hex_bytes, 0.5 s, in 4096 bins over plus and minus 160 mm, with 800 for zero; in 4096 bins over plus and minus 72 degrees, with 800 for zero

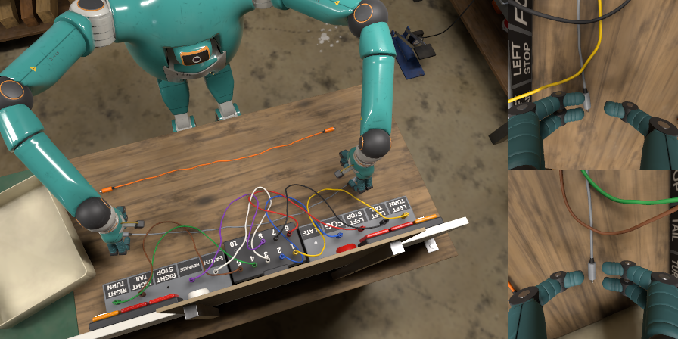R -346 1083 214, -1 100 0, 6 0 -100, 22, tips 0 -20 130, 12 19 130, -12 19 131. L 296 1079 384, -1 100 0, -45 0 89, 24, tips 0 22 129, 12 -19 130, -12 -19 130. Base. Camera 1110, 1 94 35, 100 -1 0

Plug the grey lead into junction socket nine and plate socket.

7E981A8C88117F782EDE280082E7F48007EF7F88007DF7FA8117878A580B80B72ADE78007DC80F8008058088007FA80D800800800
